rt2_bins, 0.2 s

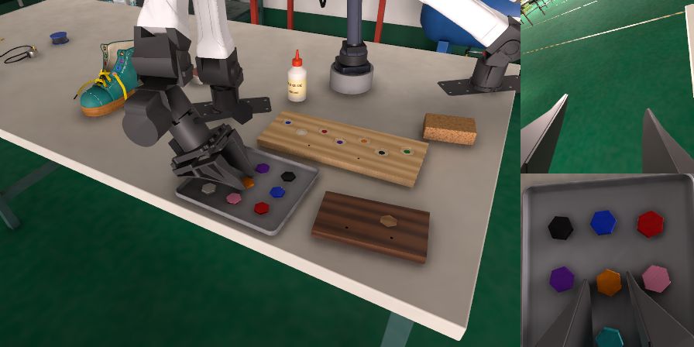R 330 -270 18, 23 45 -86, 89 -46 0, 37. L 268 323 136, 94 -18 -29, -32 -77 -56, 75. Camera 839 -259 448, -77 2 -64, 8 100 -6

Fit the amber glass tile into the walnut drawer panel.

0 128 128 128 128 128 128 213 128 128 128 128 128 128 0
